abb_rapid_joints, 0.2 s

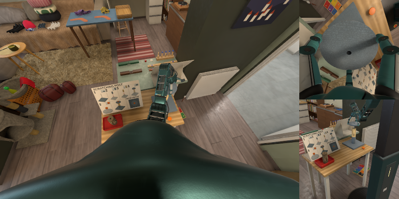R joints 14 36 76 -26 -81 -141, 591 -177 309, 0 0 -100, -56 83 0, 141, tips 0 -80 153, 68 39 153, -68 39 154. Torso joints 833. Base. Camera 97 -3 971, 50 -2 -87, -4 -100 0
MoveAbsJ [14.2,36.3,76.0,-25.8,-81.3,-141.1], vmax, fine, tool0;
g_MoveTo 141.5;
Set_thumb [0.0,-79.7,153.3];
Set_index [68.3,39.4,153.3];
Set_middle [-68.0,39.3,153.6];
Set_torso [833.2];
Set_base [0.0,0.0,0.0];

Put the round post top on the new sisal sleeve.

MoveAbsJ [14.2,35.4,73.9,-26.0,-78.7,-139.8], vmax, fine, tool0;
g_MoveTo 126.6;
Set_thumb [0.0,-72.4,155.1];
Set_index [55.3,34.5,156.3];
Set_middle [-56.0,34.3,156.6];
